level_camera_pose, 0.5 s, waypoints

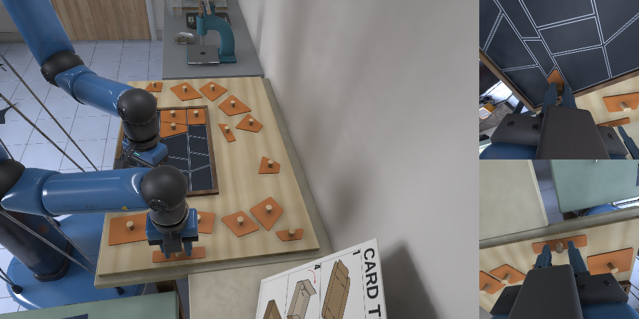R -99 634 302, 0 100 0, -99 0 -13, 35. L -194 628 491, -3 100 -5, 87 1 -49, 13. Base. Camera 682, 4 74 67, 100 -6 0
R475659325500600500401500487035 L452657373497600495587501451013 B500500500

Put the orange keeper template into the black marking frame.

R475661325501600500401501487001 L451659372497600495587501451034
